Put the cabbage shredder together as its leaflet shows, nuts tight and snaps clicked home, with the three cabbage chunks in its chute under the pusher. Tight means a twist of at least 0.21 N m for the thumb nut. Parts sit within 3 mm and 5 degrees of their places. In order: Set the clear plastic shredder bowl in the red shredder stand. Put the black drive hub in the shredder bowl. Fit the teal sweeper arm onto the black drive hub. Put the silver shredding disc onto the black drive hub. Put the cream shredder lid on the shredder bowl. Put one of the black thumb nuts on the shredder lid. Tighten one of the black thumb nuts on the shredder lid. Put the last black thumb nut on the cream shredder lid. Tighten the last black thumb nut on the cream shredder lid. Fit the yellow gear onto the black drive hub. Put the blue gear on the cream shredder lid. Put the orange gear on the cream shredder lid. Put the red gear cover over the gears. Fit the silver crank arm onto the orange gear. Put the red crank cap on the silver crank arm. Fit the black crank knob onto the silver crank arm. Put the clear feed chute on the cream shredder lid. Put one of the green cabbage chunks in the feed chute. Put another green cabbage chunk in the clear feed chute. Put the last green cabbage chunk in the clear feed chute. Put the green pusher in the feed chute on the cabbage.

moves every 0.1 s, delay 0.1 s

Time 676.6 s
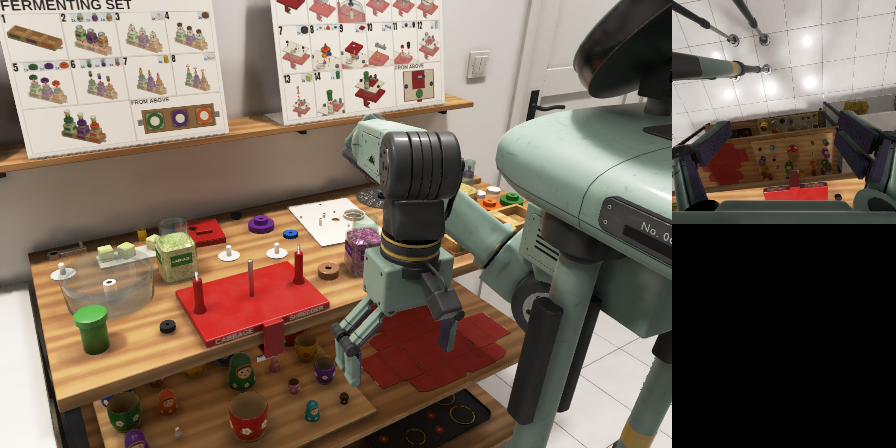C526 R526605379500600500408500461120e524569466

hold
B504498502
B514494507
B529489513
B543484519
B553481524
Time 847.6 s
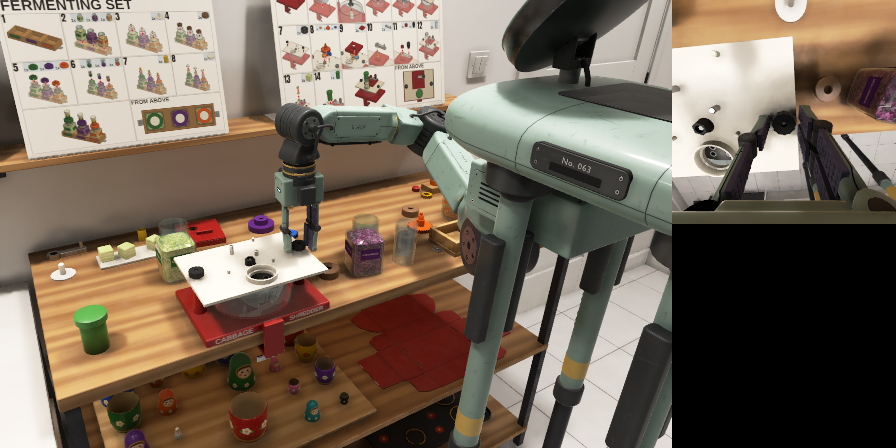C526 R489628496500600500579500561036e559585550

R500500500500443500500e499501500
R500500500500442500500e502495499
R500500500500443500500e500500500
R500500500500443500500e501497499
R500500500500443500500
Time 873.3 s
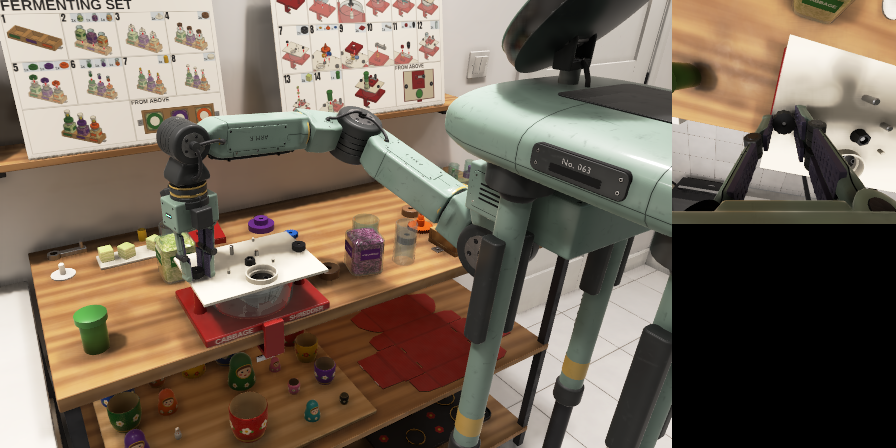C526 R443628467500600500571500571026e516578520

R499500499500507500500
R499500499500521500500
R499500499500525500500
hold
R499500499500505500500
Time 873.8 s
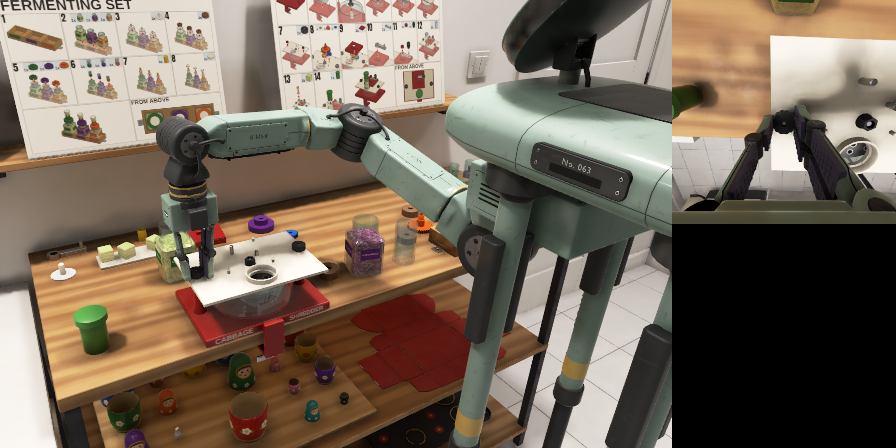C526 R443628467500600500585500552025e516577519

hold
hold
R500500500500500500500
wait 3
R500500500500500500512
hold
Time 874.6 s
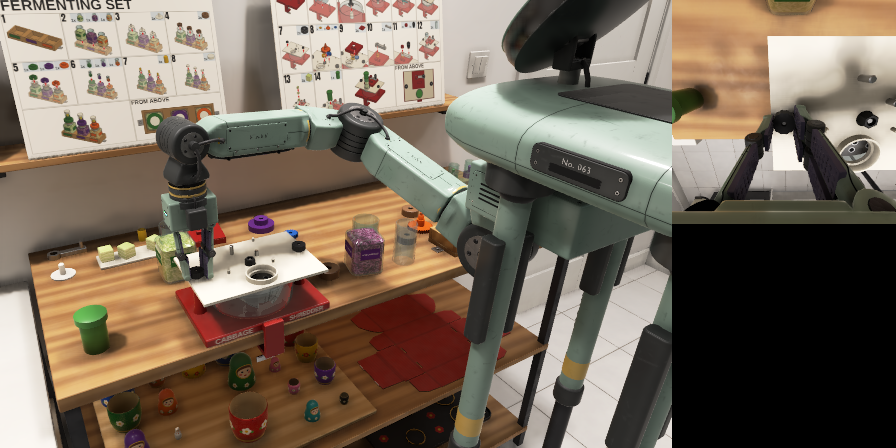C526 R443628467500600500586500552025e516577519

hold
hold
hold
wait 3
R500488500500501500507
R501477501500500500500
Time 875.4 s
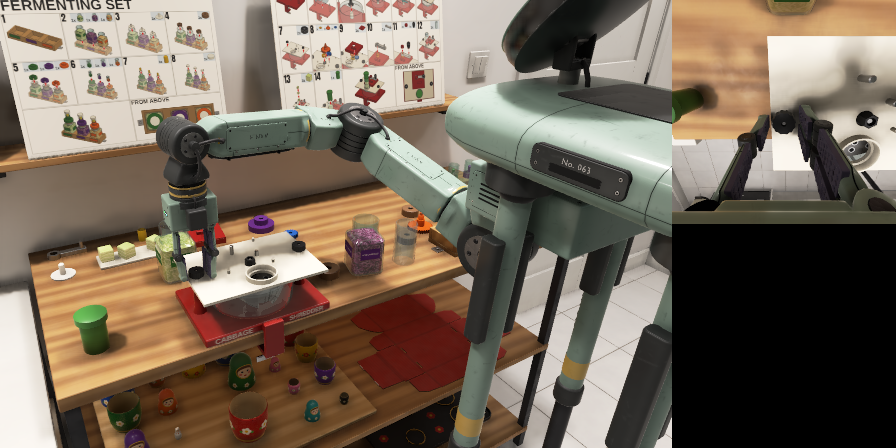C526 R443628467500600500586500551037e516577519

R508475509500497500500
R517482521501492500500
R527491534501488500500
R534497541502485499500
R538502544502483499500
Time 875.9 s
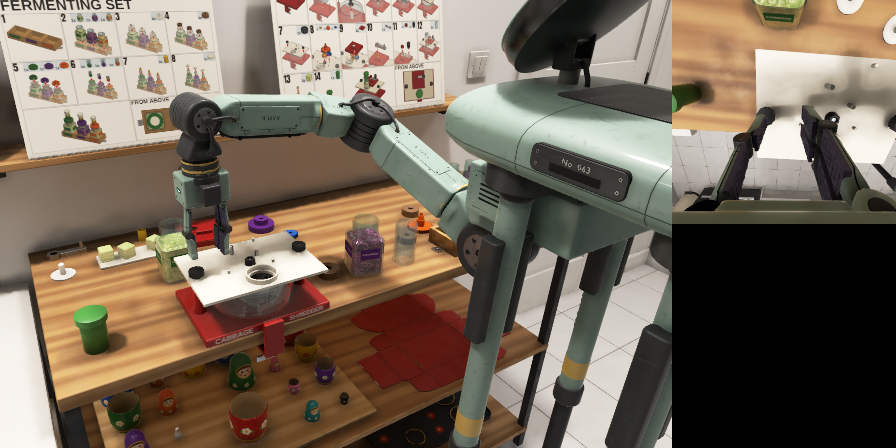C526 R449619475500600501580499559044e523572524

R538503545502482499500
R538505546501482498500e542511533
R537505544501483498500e540513529
R537506544502484498500e542513526
R538506546502483498500
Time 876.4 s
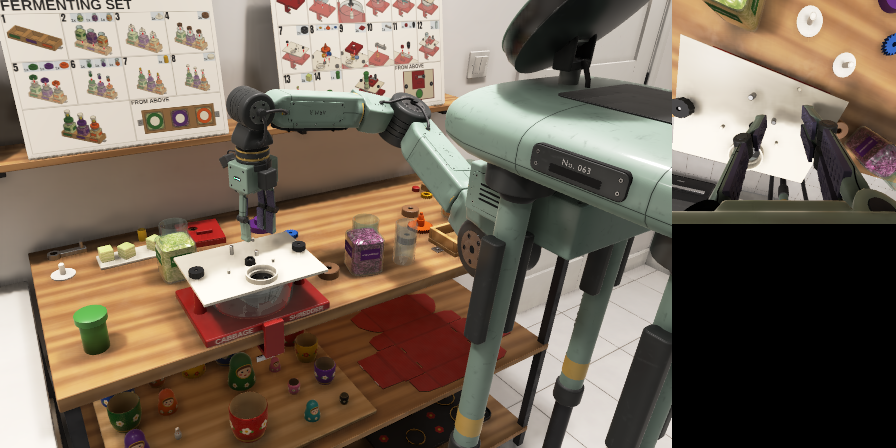C526 R469620497500600504559497581044e545576541

R539506546502483498500
R538506545502483498500
R537507544502483498500e548507512
R537507545502483497500e551502508
R537507545502483497500e550501504
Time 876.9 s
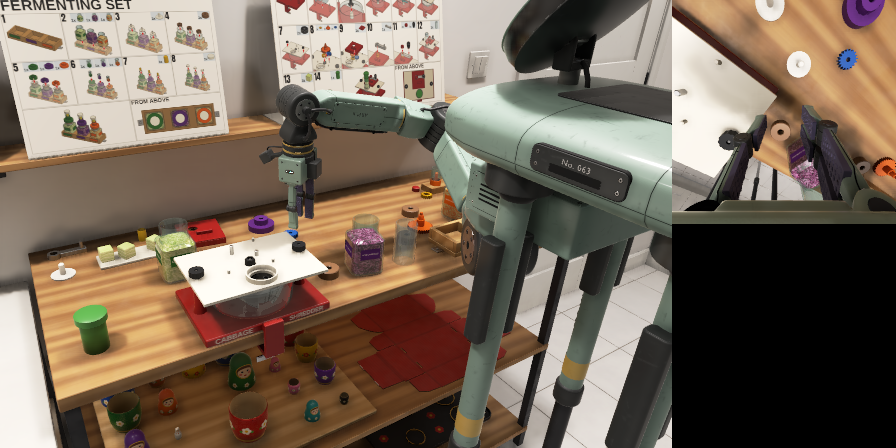C526 R491624522500600508529493595044e576582551

R537507545502483497500e551496499
R538507546502483498500e550502498
R536506544502484498500e544509498
R536507544501484497500e542506495
R536508545501484497500e542498490
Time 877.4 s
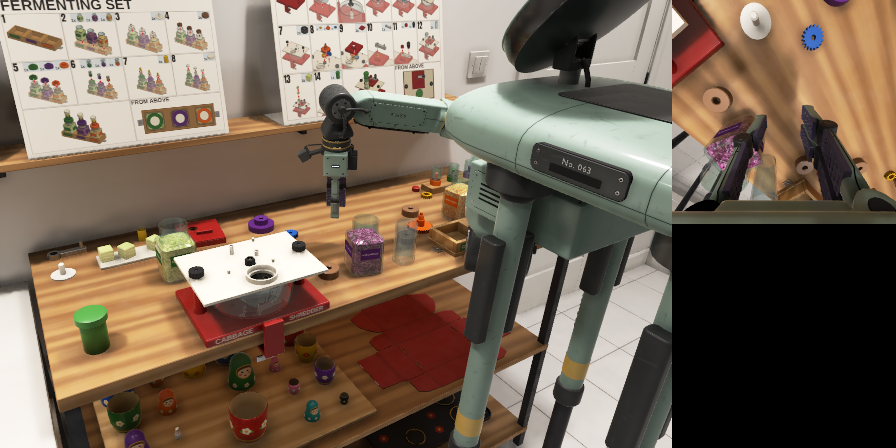C526 R509627542501599511502489599044e596584550

R536507545502483497500
R536508544502483498500
R536509545502483498500
R536509545502484497500e529500488
R535508545502483497500e525495487
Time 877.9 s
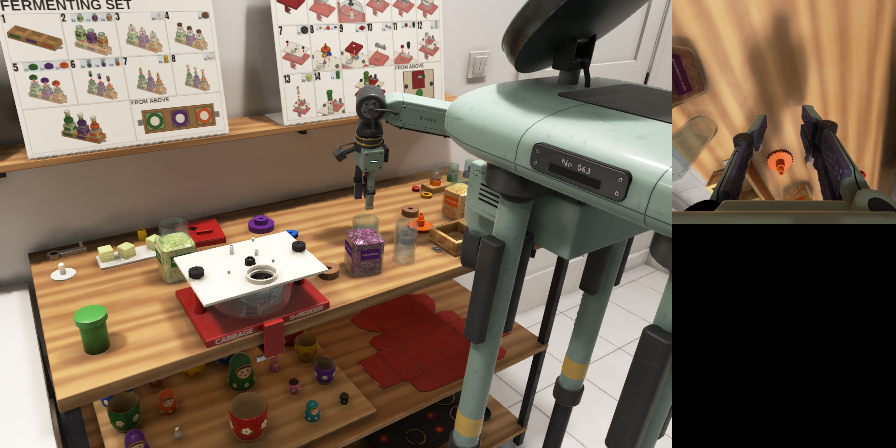C526 R529631565502599513472488595044e616588545

R535508545502483497500
R536510546502483497500
R536510546502483496500
R536510546502483496500
R535510546502483497500
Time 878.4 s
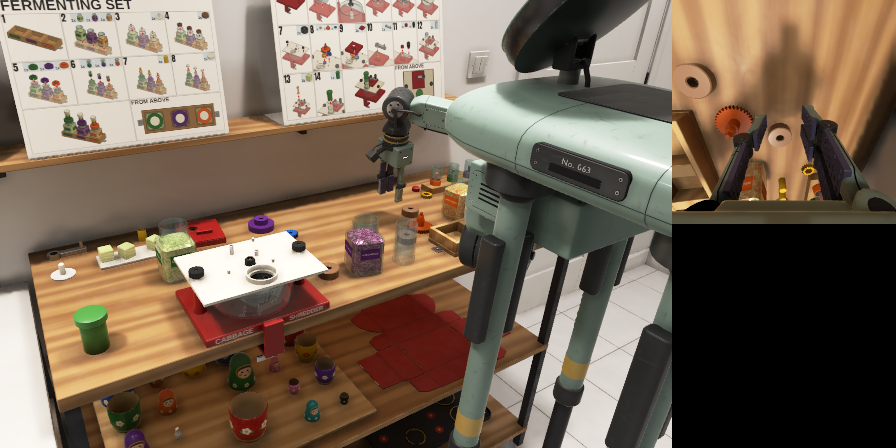C526 R548636588503599516445488583044e627590540

R536510546502483497500
R535510545502484496500
R534510545503484496500
R534510544503484496500
R531509540502485497500
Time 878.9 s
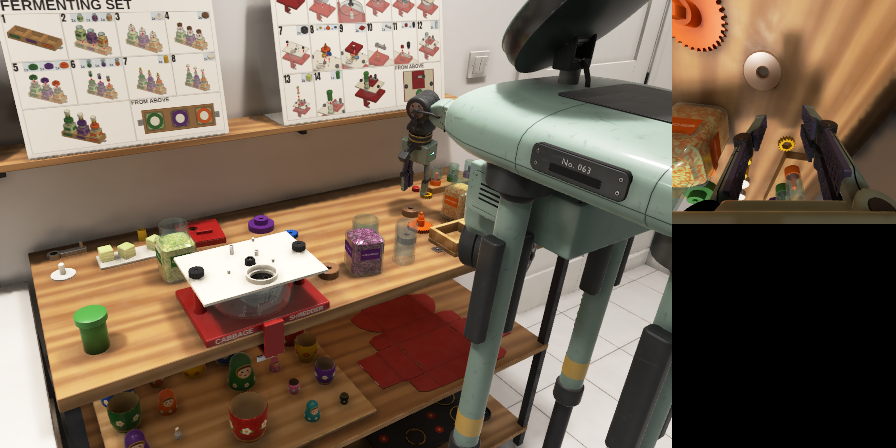C526 R569642614504598520421491560044e630595539

R525507534501487497500
R515505521501492498500
hold
hold
hold
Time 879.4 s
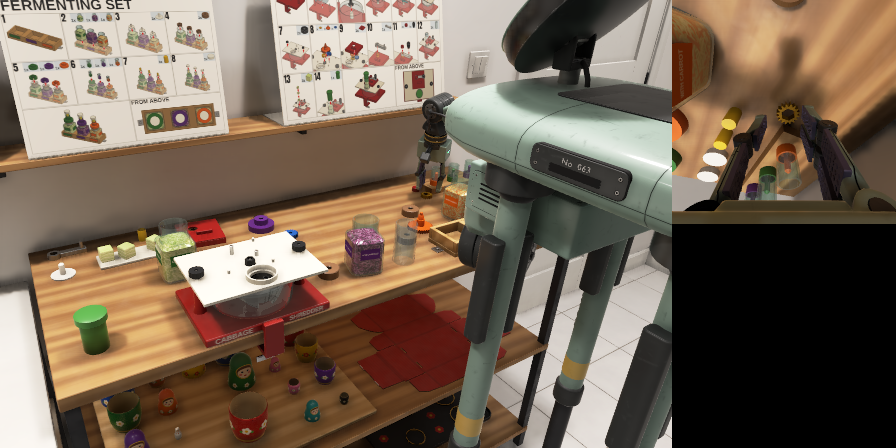C526 R578645625504598521412493547044e629597540

hold
hold
R499499500
hold
hold
R499500500
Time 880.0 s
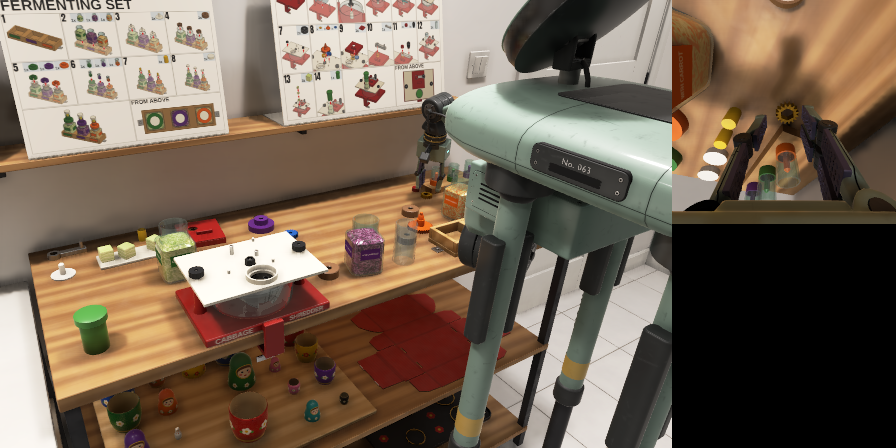C526 R578644625504598522412493548044e629597540

hold
hold
R499508504500496500491
R497515507500493500500
R498519506500495500500
R499517504
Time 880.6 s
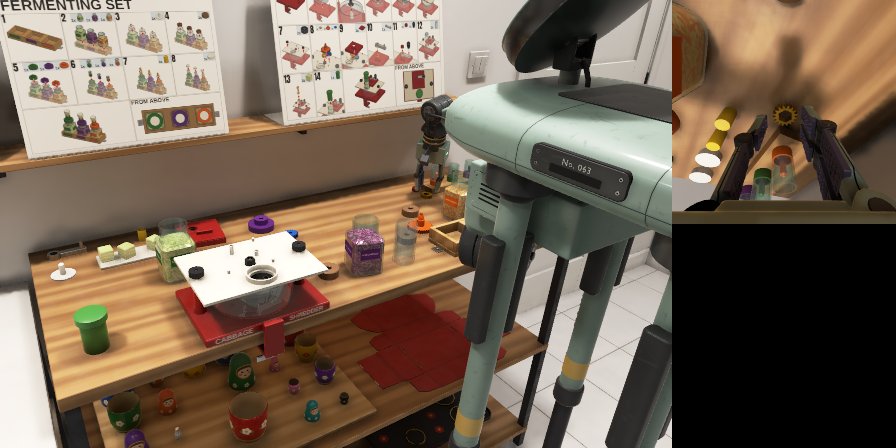C526 R577647626503598522410493543040e629599541

R500511501
hold
hold
R500500500500500500465
R500498500
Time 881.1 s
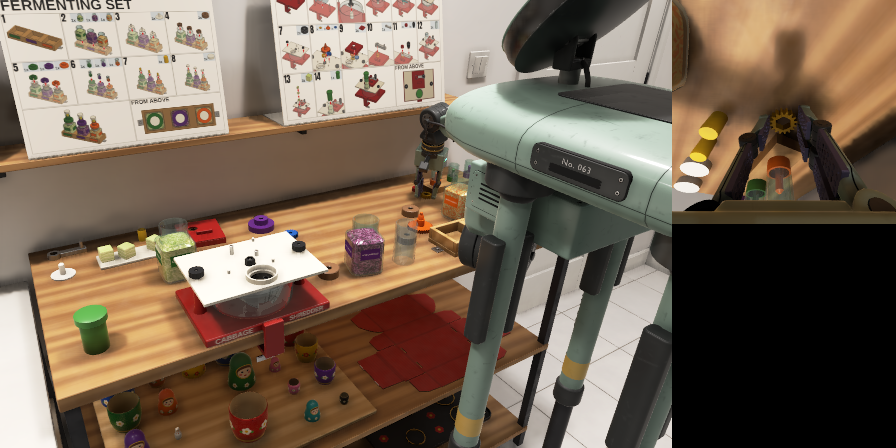C526 R577652627503598522409493542035e628601541

hold
hold
hold
hold
hold
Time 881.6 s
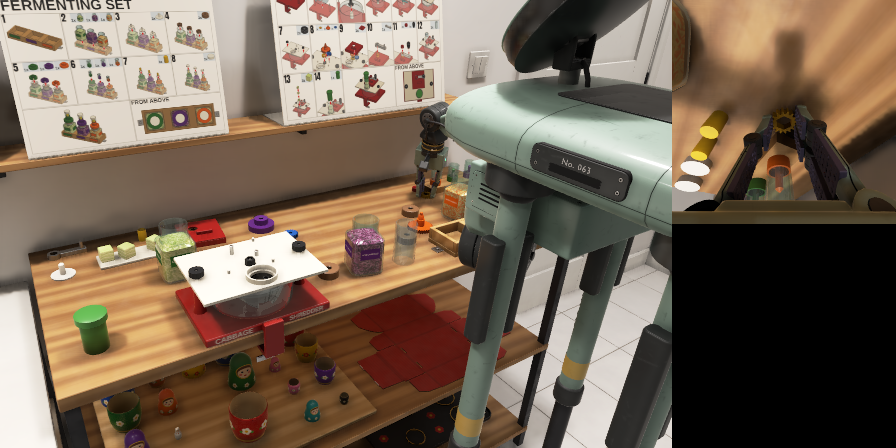C526 R577651627503598522409493542027e628600541

hold
R501500500
hold
hold
hold
R499489499
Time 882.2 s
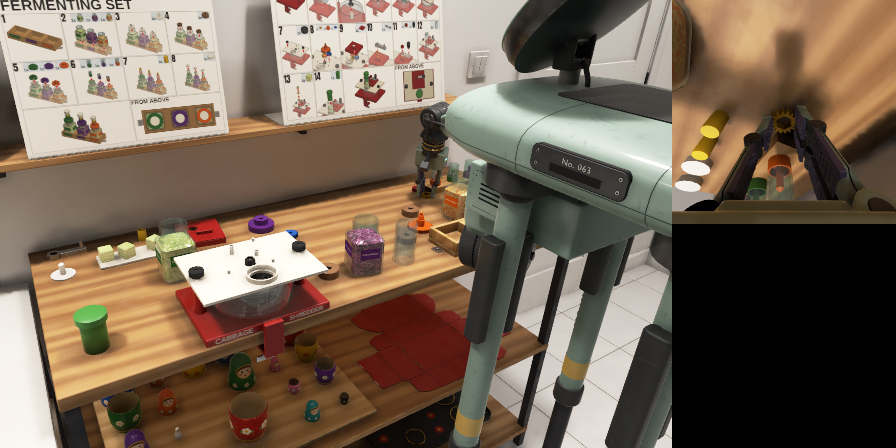C526 R577651627503598522409493542026e629600541

R497477495500499500500
R489473484500497500500
R481478472499494500500
R474482463499492500500e507493494
R470484457499492500500e506494495
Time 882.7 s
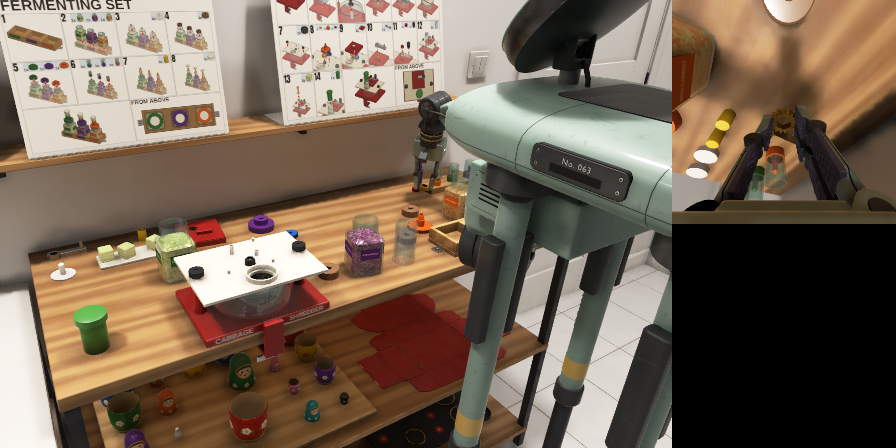C526 R573642621502597522408493538026e630596539

R468487454499491500500
R469489454498491500500
R468490453498491500500
R467490453498491500500
R467491453498491500500
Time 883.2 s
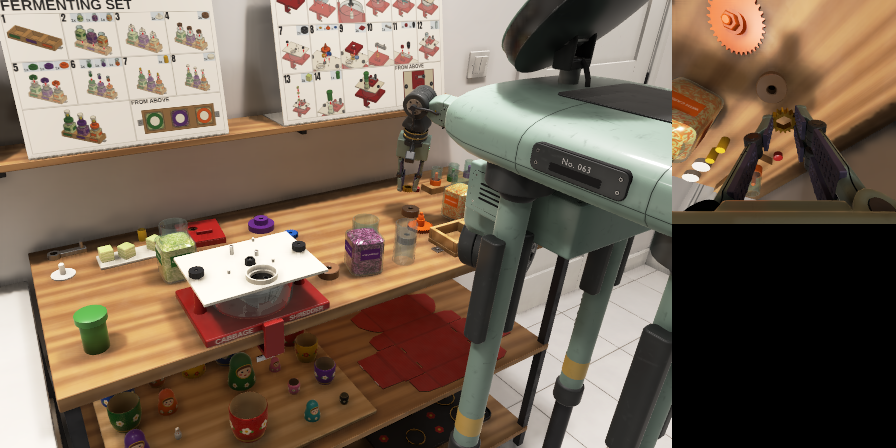C526 R555634596498598521403494522026e631591537

R467491454498491500500
R466491454499491500500
R466491453499491500500
R467492454499491500500
R466492454499491500500
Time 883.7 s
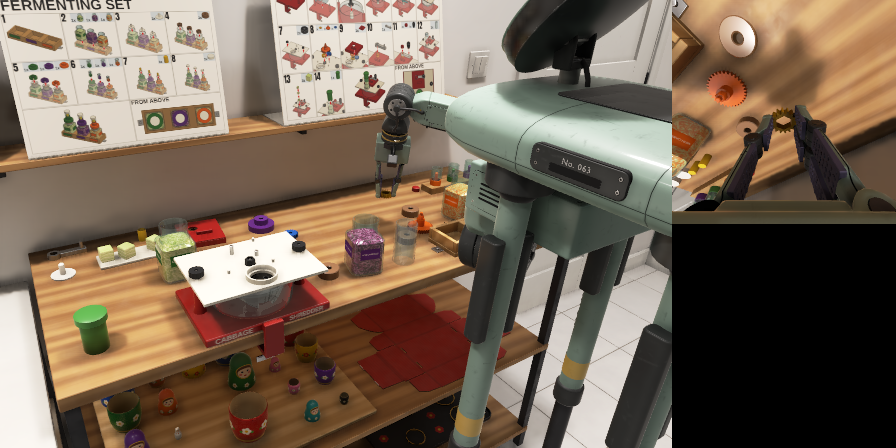C526 R537630573496598520400494506026e625586540

R466492453499491501500
R467493455499491501500
R466493455499491500500
R465493454499491500500
R465493454500491501500
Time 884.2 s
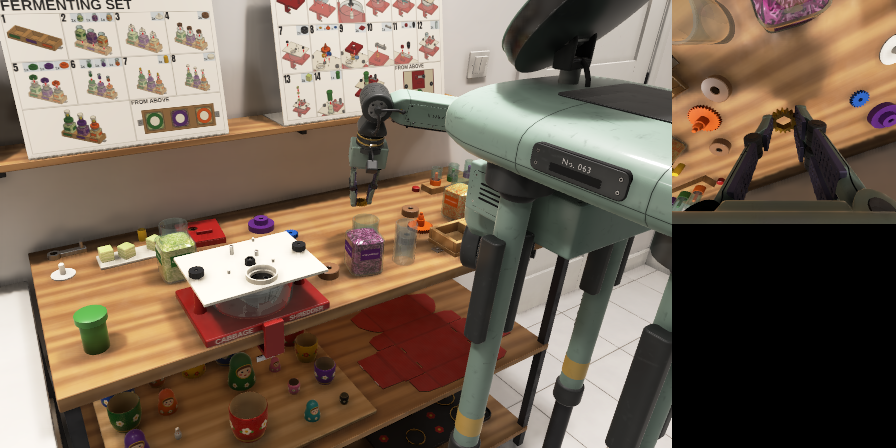C526 R519626550493598518401494490026e611580545

R466493455500491501500
R466494455499491501500
R466494455499491500500
R466494456500491500500e455492503
R465494454500490501500e447504505
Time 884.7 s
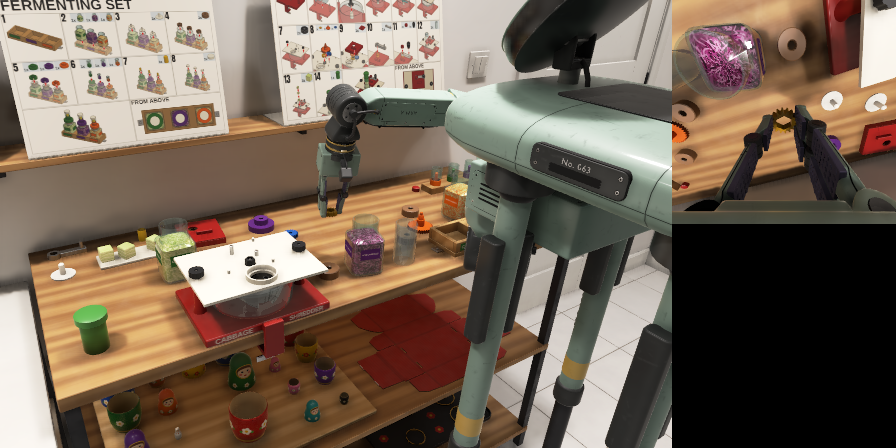C526 R503623530490598517403494476026e595575547

R465495455500491501500e446506503
R466496456500491501500
R466496456501491501500
R466497455501491501500e447500489
R465499455500491501500e443509488
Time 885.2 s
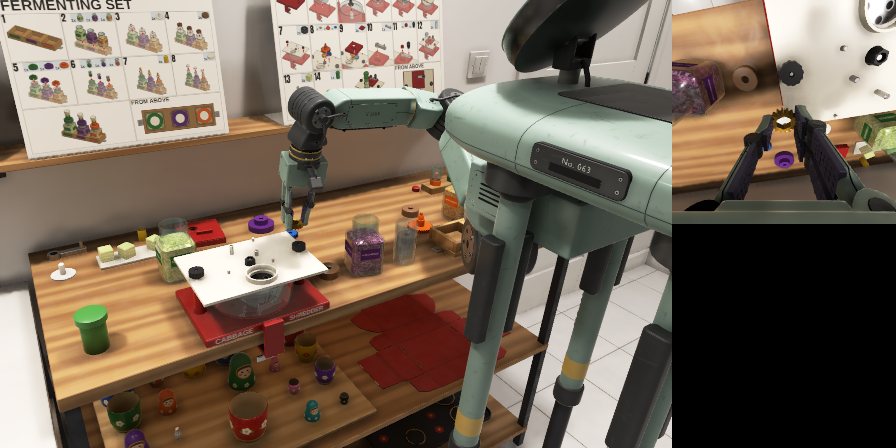C526 R485620507486598516408494461026e567573547

R466503456500491501500e447508485
R470506459500491501500
R476508467500493501500
R486506481500496501500
hold
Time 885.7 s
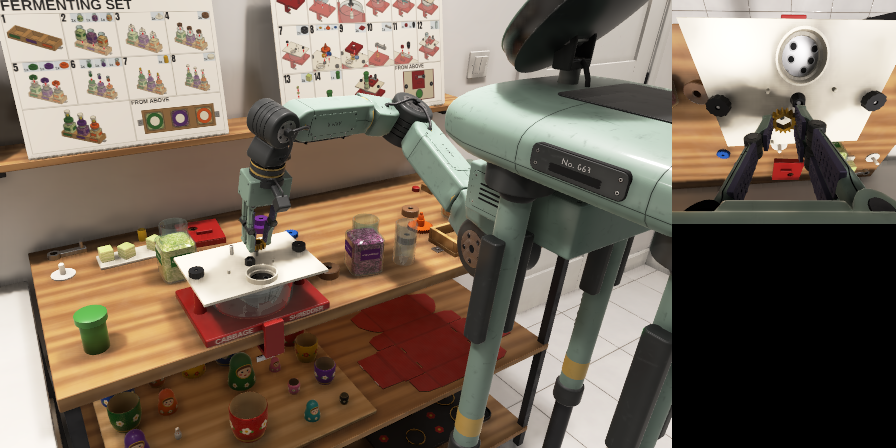C526 R468622486484598515415494448026e542575539

hold
hold
hold
hold
R500501498496500499500
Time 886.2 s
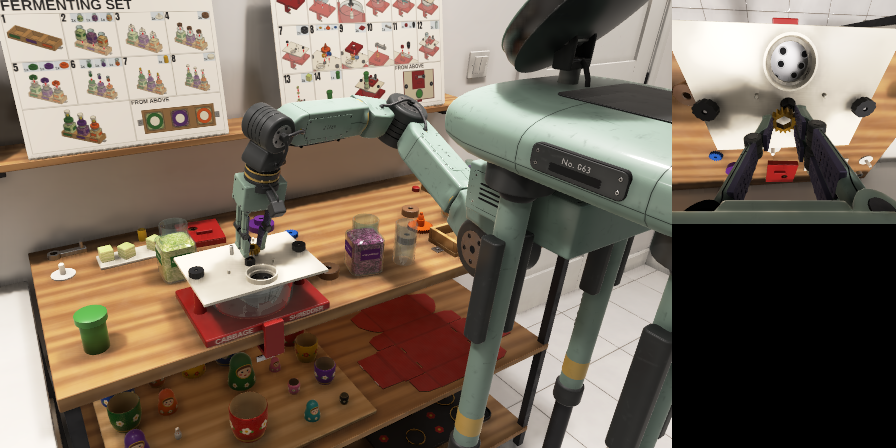C526 R467623484483597514416493446026e541575539

R500501496491500499500
R499502496489500499500
R499501496489500500500
R500501497493501500500
hold
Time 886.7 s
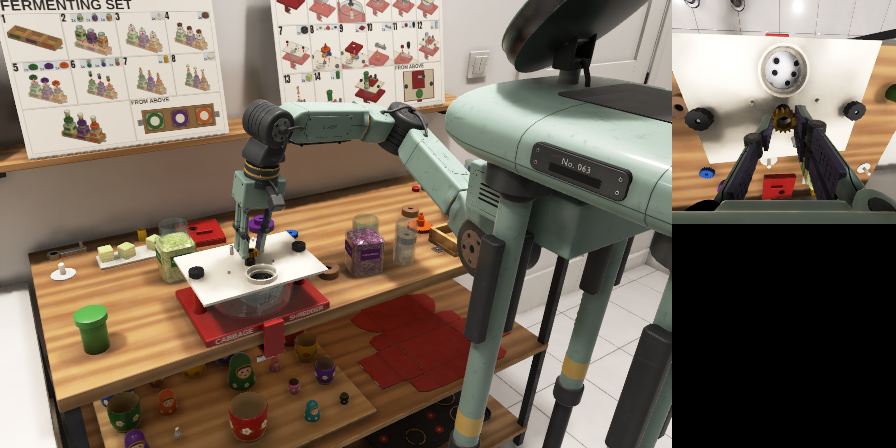C526 R466623482483599500416486448026e542581542

hold
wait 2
R500502500
R500504500
R500505500
R500504500
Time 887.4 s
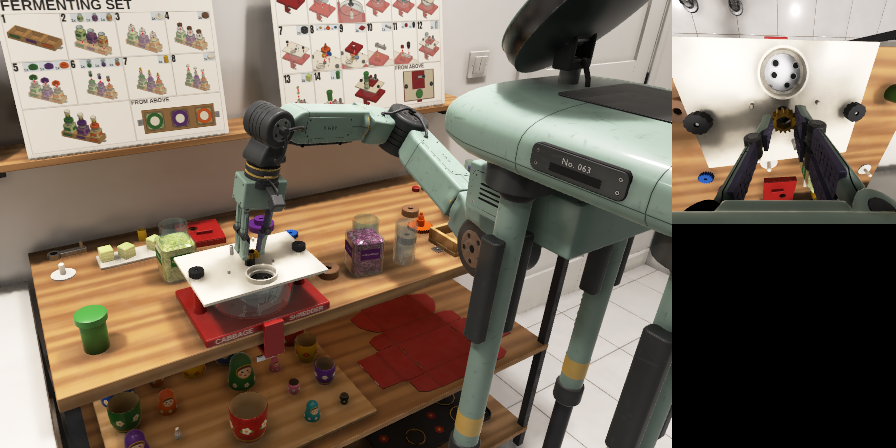C526 R467624482484599499415485449026e543582542

R499503499
R499502497
R500502496501499499500
R502503495502499500500
R501503495503500500500
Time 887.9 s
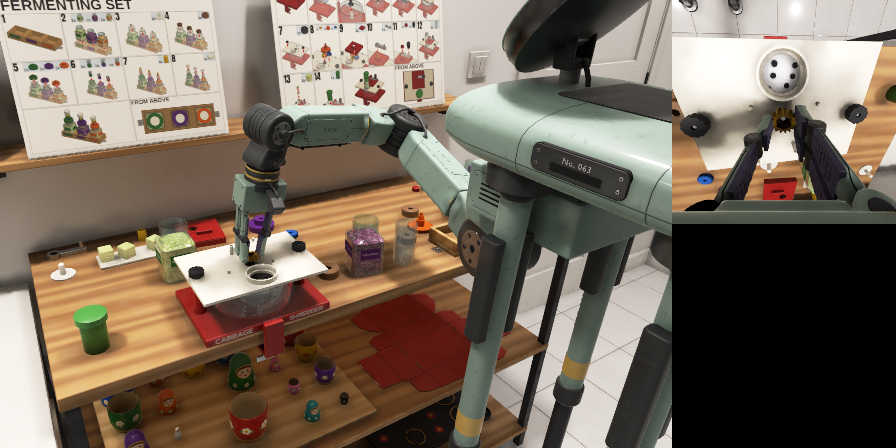C526 R466625482484599501416486448026e542581542

R499503495503500500500
R499504496504499499500
R500504496505499499500
R500505497504499500500
R500506498503500500500
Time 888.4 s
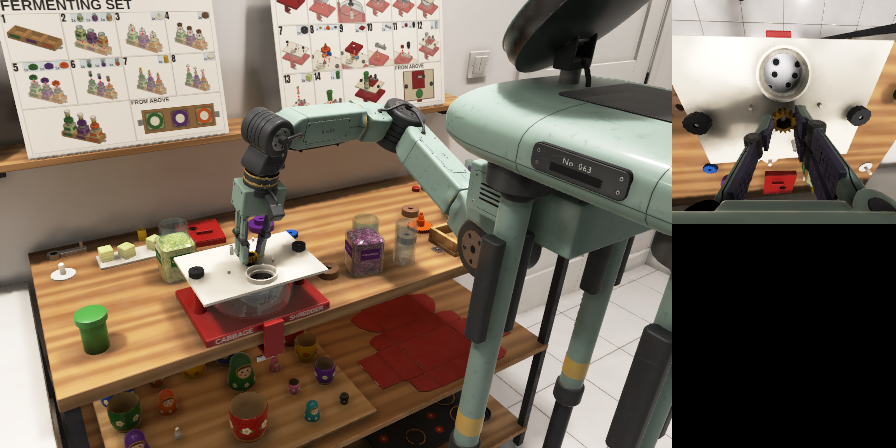C526 R467625481483598511415491447026e539577539

R500507498502500500500
R500509499502500499500
R499501500499500499500
R499500500499500499500
hold
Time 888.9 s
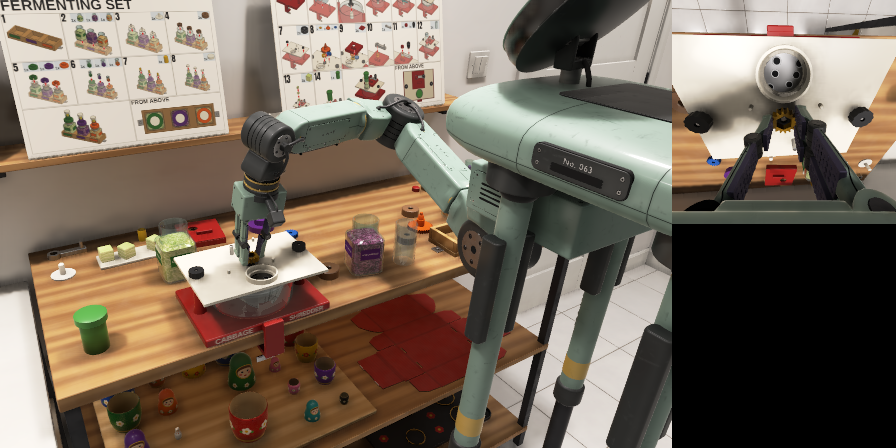C526 R467625481483597514415493447026e539576538

R501500499
hold
hold
R500496499
R500493499
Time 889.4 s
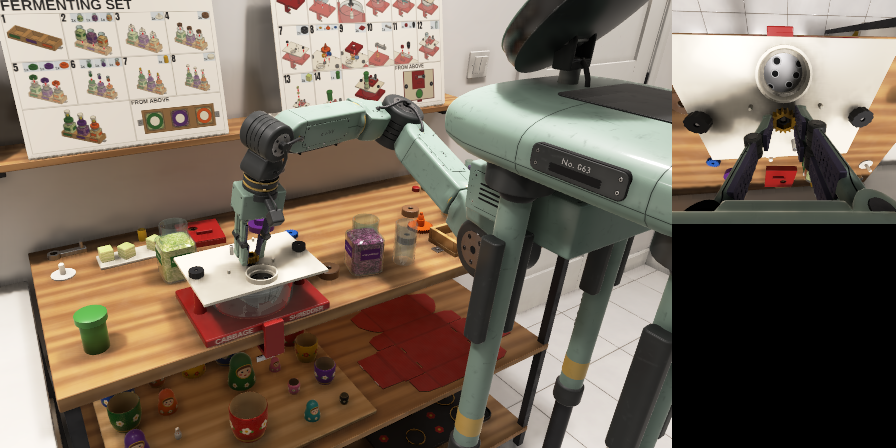C526 R466626481483598514415493447026e539576538

hold
R500498500
hold
hold
R501500501498499503500
R503500502496499507500
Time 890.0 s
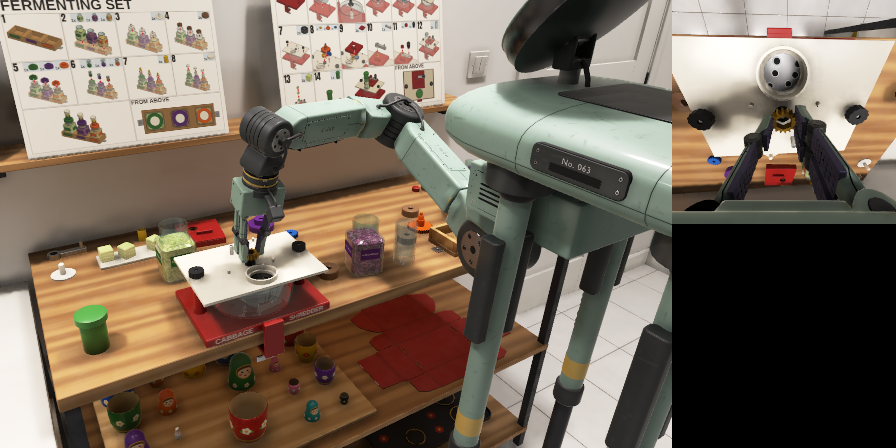C526 R466624481483598514416492447026e540575538

R503500503494500509500
R503499502494500509500
hold
R501500501499500502500
hold
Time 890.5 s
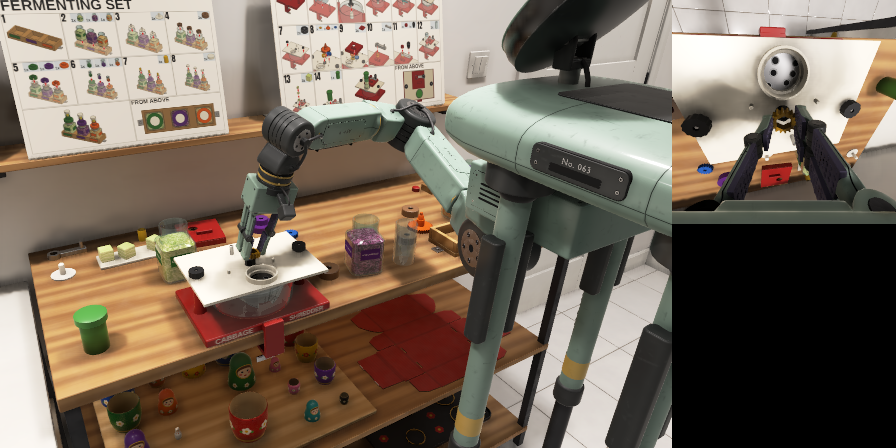C526 R468623482471595506418478447026e547579543

hold
hold
R500502500
R500504500
R500505500
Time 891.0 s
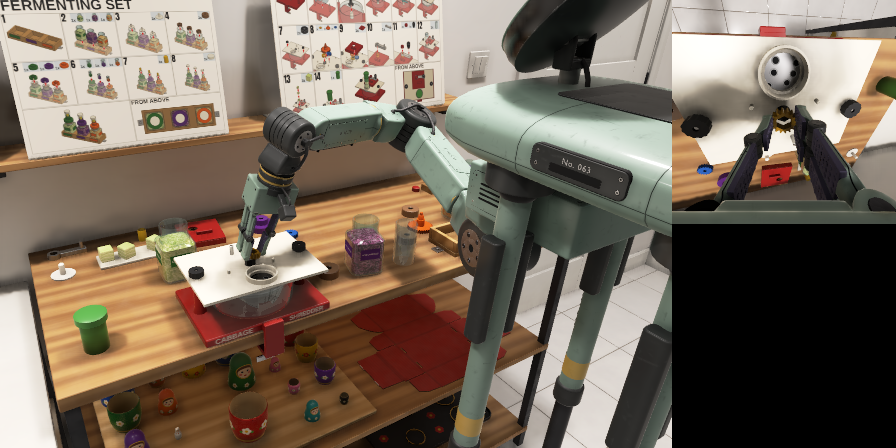C526 R468624482470595507418478448026e547579543

R500504500
R498503499
R497502499
R497501497500500499500
R498501496501500498500
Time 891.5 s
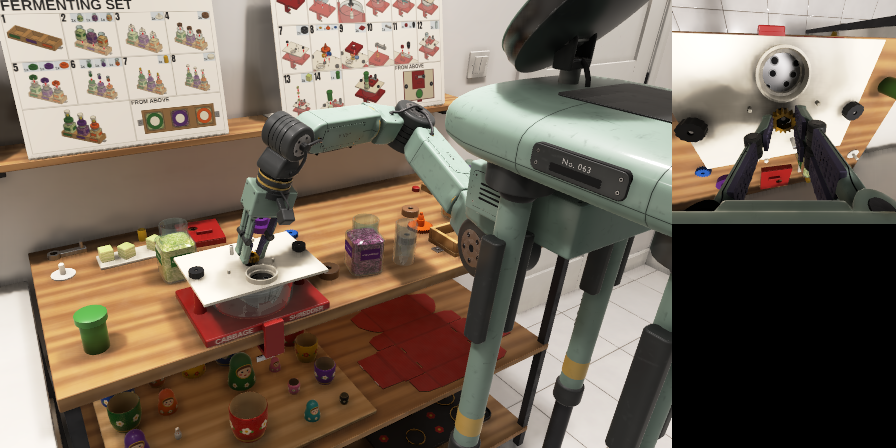C526 R467626481471595507417479448026e546580543

R498500497502500497500
R498500499502500497500
R498501499502500496500
R498501498503499495500
R499502498503499495500
